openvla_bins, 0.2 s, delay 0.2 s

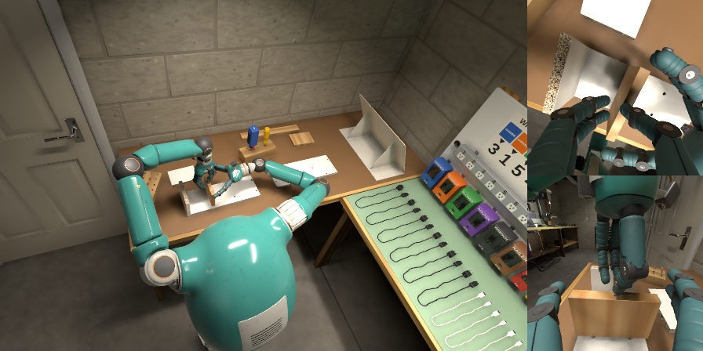R -237 25 1370, -92 32 -23, -39 -80 45, 126, tips 0 -79 143, 12 79 144, -12 78 144. L -258 32 1365, -12 62 78, 72 -48 49, 13, tips 0 15 146, 12 -15 147, -12 -15 147. Base. Camera 1234, 12 -63 -77

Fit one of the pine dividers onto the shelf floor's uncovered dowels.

128 128 128 128 128 128 254 128 137 130 128 121 130 128 122 131 128 128 128 128 128 128 39 128 128 128 128 128 128 128 128 128 128 128 128
